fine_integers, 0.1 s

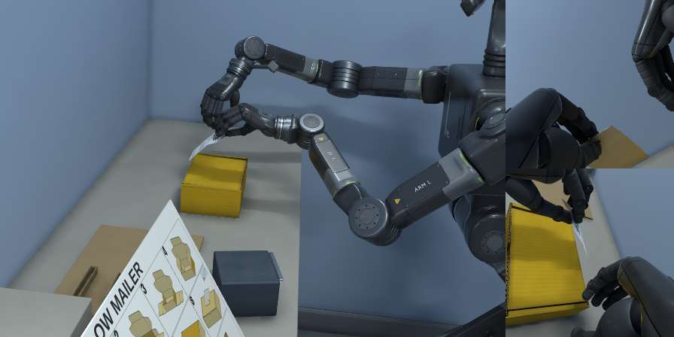R 656 -177 979, 2 3 -100, 57 82 3, 34, tips 15 22 125, 21 71 125, 4 71 125, -12 73 122, -27 74 109. L 644 -41 1003, 82 2 -58, -58 -1 -82, 0, tips 15 -43 123, 21 -54 125, 4 -55 124, -12 -51 121, -28 -53 110. Base. Camera 490 1449 1502, 4 -93 -37, -99 -8 8
65599,-17733,97879,9329,29914,494,3429,1525,2193,12466,2111,7114,12543,431,7129,12546,-1203,7283,12166,-2725,7403,10936,64384,-4061,100268,-16587,16238,-8374,0,1530,-4259,12342,2062,-5384,12496,419,-5479,12423,-1228,-5067,12130,-2754,-5272,10951,0,0,0

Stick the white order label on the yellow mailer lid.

65653,-17618,97843,9329,29902,474,3462,1542,2231,12466,2126,7124,12571,429,7069,12503,-1206,7274,12167,-2729,7386,10936,64636,-4165,97592,-16642,16142,-8340,0,1631,-4882,12131,2028,-4854,12304,428,-5273,12329,-1228,-5057,12129,-2751,-5328,10951,4,18,2
